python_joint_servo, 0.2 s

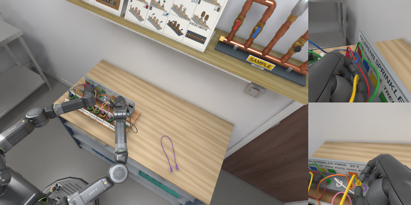R joints 93 28 -70 66 84 -51 53, 698 -61 1033, 3 70 -72, 100 -4 0, 2, tips 17 34 107, 18 56 109, 6 45 63, -10 43 56, -22 42 51. L joints 87 4 -72 47 17 -91 140, 754 149 935, 67 -2 -75, -3 -100 0, 0, tips 20 -37 105, 20 -50 102, 6 -44 64, -10 -41 57, -21 -41 52. Torso joints 221. Base. Camera 205 -531 2035, 53 20 -83, 49 -87 10
right.servo_j([1.627, 0.486, -1.221, 1.157, 1.463, -0.889, 0.931])
right.gripper.move(0.002)
right.move_thumb(0.017, 0.034, 0.107)
right.move_index(0.018, 0.056, 0.109)
right.move_middle(0.006, 0.045, 0.063)
right.move_ring(-0.010, 0.043, 0.056)
right.move_little(-0.022, 0.042, 0.051)
left.servo_j([1.512, 0.077, -1.248, 0.824, 0.303, -1.593, 2.435])
left.gripper.move(0.000)
left.move_thumb(0.020, -0.037, 0.105)
left.move_index(0.020, -0.050, 0.102)
left.move_middle(0.006, -0.044, 0.064)
left.move_ring(-0.010, -0.041, 0.057)
left.move_little(-0.021, -0.041, 0.052)
torso.move(0.221)
base.move(0.000, 0.000, 0.000)

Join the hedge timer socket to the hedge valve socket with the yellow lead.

right.servo_j([1.631, 0.485, -1.220, 1.154, 1.464, -0.892, 0.930])
right.gripper.move(0.000)
right.move_thumb(0.019, 0.047, 0.100)
right.move_index(0.022, 0.043, 0.101)
right.move_ring(-0.011, 0.043, 0.055)
right.move_little(-0.022, 0.042, 0.050)
left.servo_j([1.483, 0.079, -1.259, 0.830, 0.302, -1.587, 2.452])
left.move_thumb(0.019, -0.044, 0.102)
left.move_index(0.020, -0.048, 0.104)
left.move_middle(0.006, -0.044, 0.063)
left.move_ring(-0.011, -0.042, 0.056)
left.move_little(-0.022, -0.042, 0.051)
torso.move(0.220)
